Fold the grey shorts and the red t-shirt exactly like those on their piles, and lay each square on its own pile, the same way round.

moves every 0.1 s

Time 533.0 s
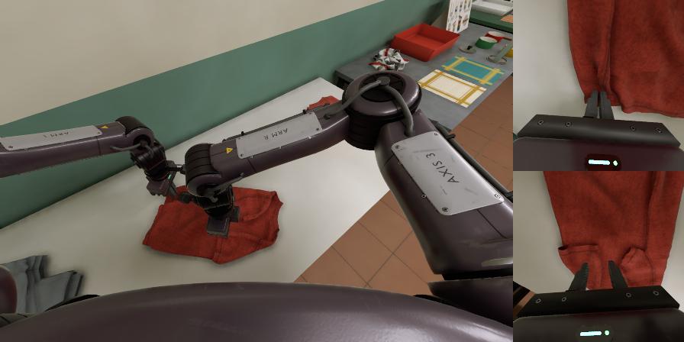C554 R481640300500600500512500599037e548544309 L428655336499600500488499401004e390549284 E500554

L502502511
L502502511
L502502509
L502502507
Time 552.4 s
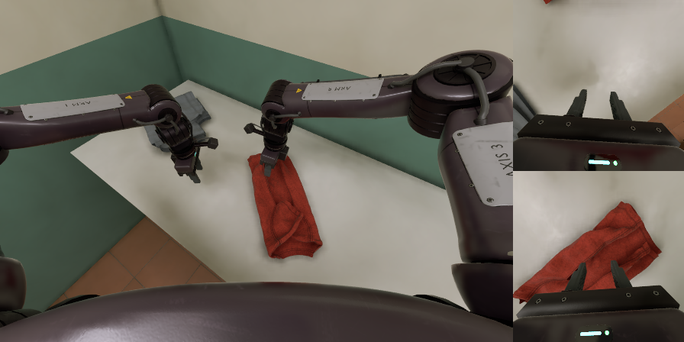C555 R516638353495600502535500594046e572537308 L454637346505600504502504400043e401543295 E500554

R520498527501484501503 L535496523501495499500
R518498525501484502500 L534498522500495499500
R517498524502484502500 L534498522500495498505
R515498522502483502500 L533498521501495498500
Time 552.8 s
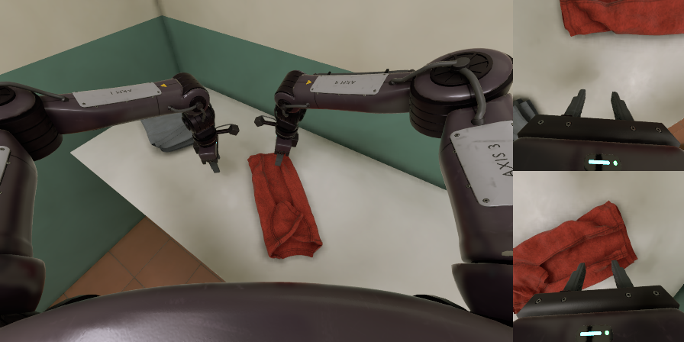C555 R524638365492600502512499599049e571536308 L469636356507600504510503401048e415544303 E500554

R513498520501483501503 L532498520501495498503
R511499517501483501500e489509503 L530498519500494498500
R509499514502484502500e492512502 L528499518500495498500
R507501513501489502500e489513503 L526501517501496499500
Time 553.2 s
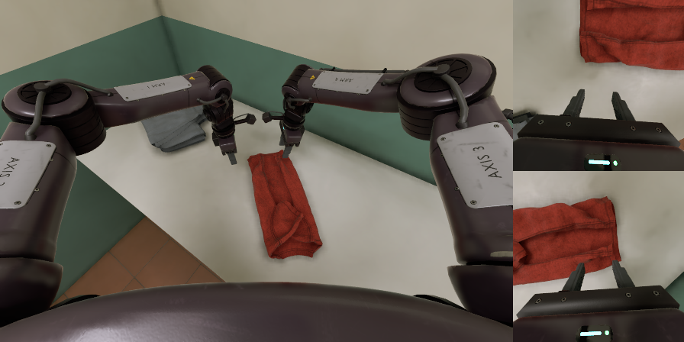C555 R529637373490599502486497599052e568539308 L483636365509599505518503402051e430546308 E500554

R504502511501494501500e485514502 L526502515501498499500
R501504511501497500500e480517502 L525505515
R500506510500499500500 L523508514
R499508509 L520510512501500499500
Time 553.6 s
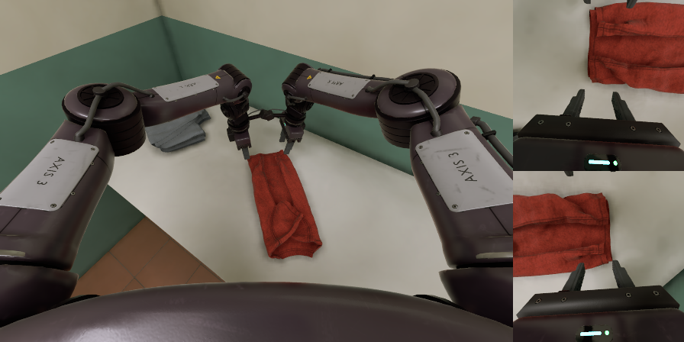C555 R530639379488599501480496598052e562544309 L493638372510599505519503402051e446549310 E500554

R499508507500500501500 L516510509
R498508504 L511509505
R499507501 L507508502
R499507499 L503508500
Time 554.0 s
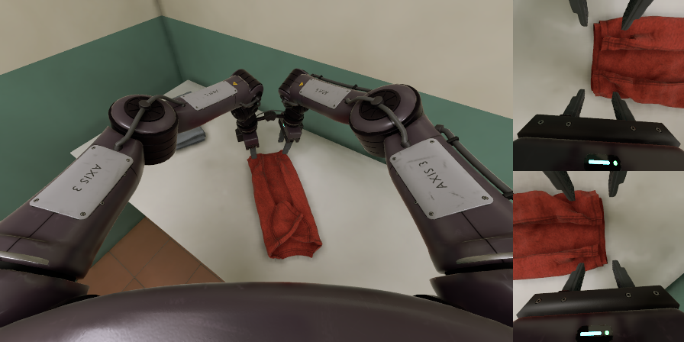C555 R529644382487599501480497598052e555550309 L500643376511599506520504402051e458553308 E500554

R500506498 L501507499
R500507497 L500506498
R501506497 L500506497
R501506496 L499506496
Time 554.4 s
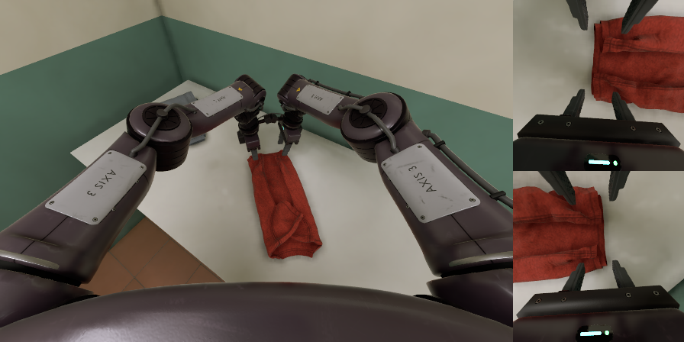C555 R529647383487599501480497598052e553553309 L500647377511599506520504402051e462556307 E500554

R500505496 L499504496500500499500
L498502496
L498500496
hold
